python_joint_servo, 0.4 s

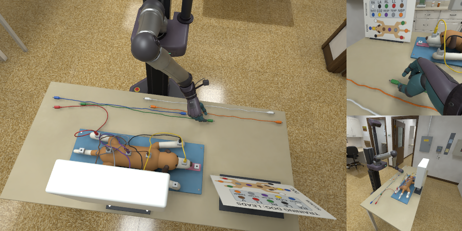R joints -5 69 34 123 7 -55 12, 398 326 46, 0 61 -79, 100 0 0, 12, tips 15 28 124, 15 66 125, 6 44 74, -10 40 66, -21 40 59. Torso joints 756. Base. Camera 920 159 1079, -44 0 -90, -12 99 5
arm.servo_j([-0.092, 1.203, 0.595, 2.139, 0.123, -0.959, 0.207])
arm.gripper.move(0.012)
arm.move_thumb(0.015, 0.028, 0.124)
arm.move_index(0.015, 0.066, 0.125)
arm.move_middle(0.006, 0.044, 0.074)
arm.move_ring(-0.010, 0.040, 0.066)
arm.move_little(-0.021, 0.040, 0.059)
torso.move(0.756)
base.move(0.000, 0.000, 0.000)

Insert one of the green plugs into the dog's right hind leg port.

arm.servo_j([-0.143, 1.283, 0.582, 2.065, 0.123, -0.980, 0.203])
arm.move_index(0.015, 0.067, 0.125)
arm.move_middle(0.006, 0.043, 0.073)
arm.move_ring(-0.010, 0.041, 0.066)
arm.move_little(-0.022, 0.040, 0.059)
